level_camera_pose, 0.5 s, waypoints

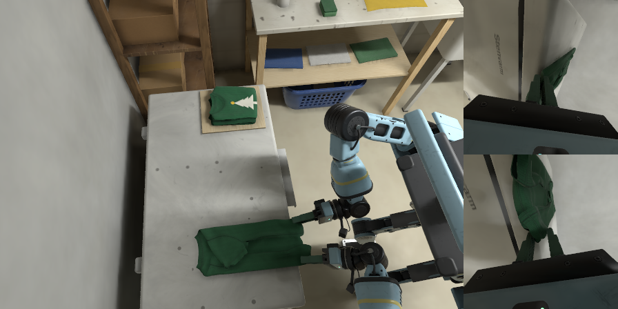R 195 1075 319, -95 23 -20, -22 -97 -9, 26. L 213 1077 188, -86 50 5, -50 -87 2, 6. Base. Camera 1940, -2 88 48, 100 3 0
R549769330405523480478403491026 L553769297414550505450413502006 B500500500

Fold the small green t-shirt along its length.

R549769330406527480475404490016 L553769297413550505450413502004
